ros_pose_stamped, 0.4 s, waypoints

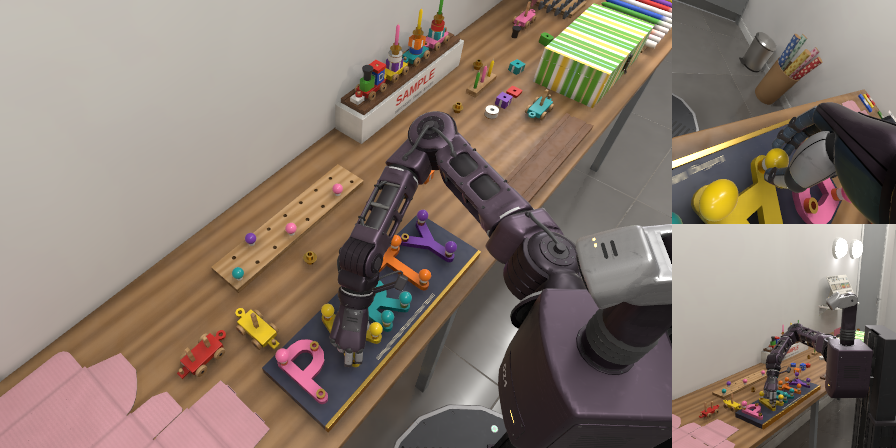R 351 -134 75, 0 0 -100, 17 99 0, 20, tips 12 20 105, 20 53 105, 5 54 106, -9 36 47, -18 35 43. Base. Camera 370 271 994, 3 -61 -79, -100 -4 -1
pose: {position: {x: 0.3514, y: -0.1337, z: 0.0751}, orientation: {x: 0.084, y: 0.996, z: 0.001, w: 0.001}}
gripper: {position: 0.0202}
thumb: {thumb_x: 0.0121, thumb_y: 0.0203, thumb_z: 0.1049}
index: {index_x: 0.0202, index_y: 0.0526, index_z: 0.1051}
middle: {middle_x: 0.0045, middle_y: 0.0536, middle_z: 0.1056}
ring: {ring_x: -0.0087, ring_y: 0.0361, ring_z: 0.0468}
little: {little_x: -0.0182, little_y: 0.0348, little_z: 0.0432}
base: {forward: 0.0000, left: 0.0000, turn_left: 0.000}

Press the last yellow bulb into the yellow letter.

pose: {position: {x: 0.3617, y: -0.1433, z: 0.1051}, orientation: {x: 0.089, y: 0.996, z: 0.000, w: 0.001}}
gripper: {position: 0.0540}
thumb: {thumb_x: 0.0120, thumb_y: 0.0052, thumb_z: 0.1049}
index: {index_x: 0.0201, index_y: 0.0721, index_z: 0.1052}
middle: {middle_x: 0.0046, middle_y: 0.0721, middle_z: 0.1056}
ring: {ring_x: -0.0087, ring_y: 0.0351, ring_z: 0.0498}
little: {little_x: -0.0182, little_y: 0.0328, little_z: 0.0482}
base: {forward: 0.0003, left: 0.0002, turn_left: 0.000}
